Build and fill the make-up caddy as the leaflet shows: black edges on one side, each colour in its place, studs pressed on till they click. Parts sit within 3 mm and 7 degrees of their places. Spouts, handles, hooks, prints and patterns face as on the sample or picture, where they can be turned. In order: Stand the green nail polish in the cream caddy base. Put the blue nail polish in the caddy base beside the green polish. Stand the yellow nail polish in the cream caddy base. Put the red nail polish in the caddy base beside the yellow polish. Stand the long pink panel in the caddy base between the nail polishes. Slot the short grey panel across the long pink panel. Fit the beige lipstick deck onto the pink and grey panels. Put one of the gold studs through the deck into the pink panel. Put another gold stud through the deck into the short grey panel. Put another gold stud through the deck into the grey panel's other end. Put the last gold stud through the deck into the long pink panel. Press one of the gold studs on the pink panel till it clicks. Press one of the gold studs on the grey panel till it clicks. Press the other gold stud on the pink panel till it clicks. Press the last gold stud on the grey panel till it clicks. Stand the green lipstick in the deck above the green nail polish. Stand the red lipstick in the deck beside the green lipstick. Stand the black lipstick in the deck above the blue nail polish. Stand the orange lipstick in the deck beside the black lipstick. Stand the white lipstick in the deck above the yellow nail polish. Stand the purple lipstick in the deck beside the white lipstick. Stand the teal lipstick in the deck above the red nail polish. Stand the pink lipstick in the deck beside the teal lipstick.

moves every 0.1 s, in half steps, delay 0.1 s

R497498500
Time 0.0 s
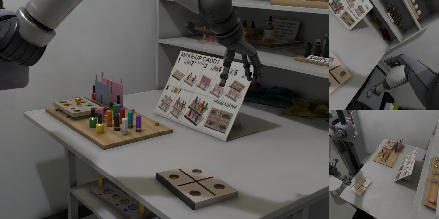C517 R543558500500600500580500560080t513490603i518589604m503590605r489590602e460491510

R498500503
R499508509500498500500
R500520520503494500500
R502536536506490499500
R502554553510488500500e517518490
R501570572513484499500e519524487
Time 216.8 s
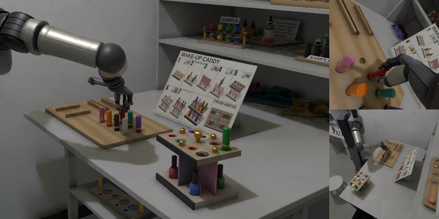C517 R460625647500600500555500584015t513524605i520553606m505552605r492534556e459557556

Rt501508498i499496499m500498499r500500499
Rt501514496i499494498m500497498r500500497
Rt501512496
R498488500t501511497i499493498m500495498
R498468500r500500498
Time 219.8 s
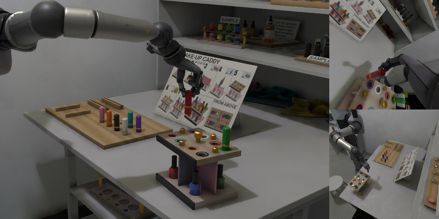C517 R520581546500600500594500533012t513527604i521552605m506552605r492536547e429526511

R570504376498524500500
R566512382498522498500
R559524394498520498500
R546536417498516498500
R530542448
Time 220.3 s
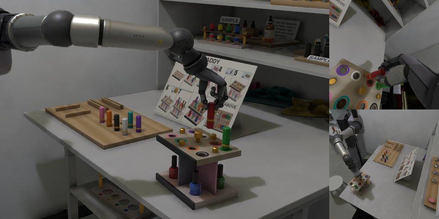C517 R532583524500600500598500520012t513527604i521552605m506552605r492536547e435531514

R514538473498506500500
R505524490
R500512498
hold
hold
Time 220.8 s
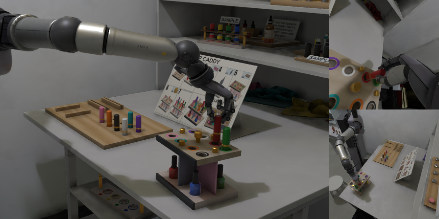C517 R535590519500600500599500517012t513527604i521552605m506552605r492536547e439535517

hold
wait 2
Rt502514495m499493497
R498498504
hold
hold
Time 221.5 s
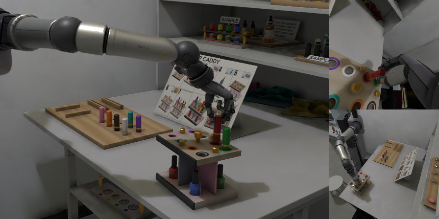C517 R535590519500600500599500517012t513527604i521552605m505551605r492536547e439535517

R500496504
hold
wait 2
R496502502502500500500
R496506502502500498500
R494510500504500498500
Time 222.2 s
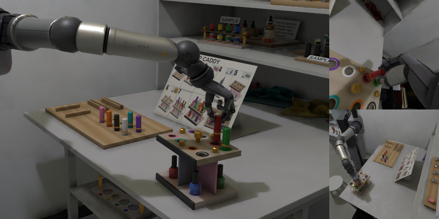C517 R535590520500600500599500517012t513527604i521552605m505551605r492536547e439535517

R494512500
R496512500
R498512502
R498512502
R498514504
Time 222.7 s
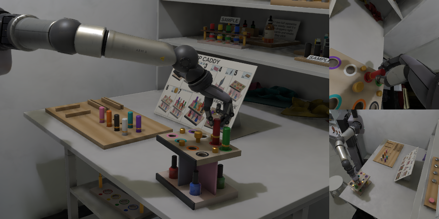C517 R535593519500600502599499517012t513527604i521552605m505551605r492536547e438536516

R498512504
hold
hold
R500500502
hold
